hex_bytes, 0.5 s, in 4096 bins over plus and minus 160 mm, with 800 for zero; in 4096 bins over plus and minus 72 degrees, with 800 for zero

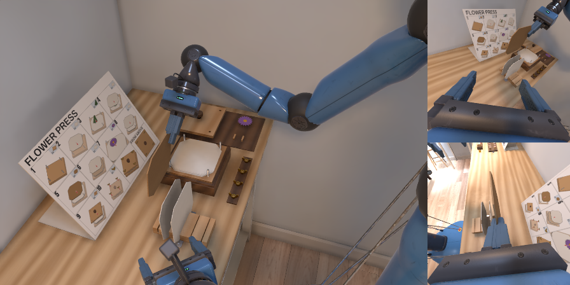R -117 708 751, -29 64 -71, -95 -10 31, 2. L -88 684 397, -39 50 77, 89 0 45, 94. Base. Camera 1757, 0 69 72, 100 0 0

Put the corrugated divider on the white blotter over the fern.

4CB6BB5415547F14A3FF5800800800800800800000800800800
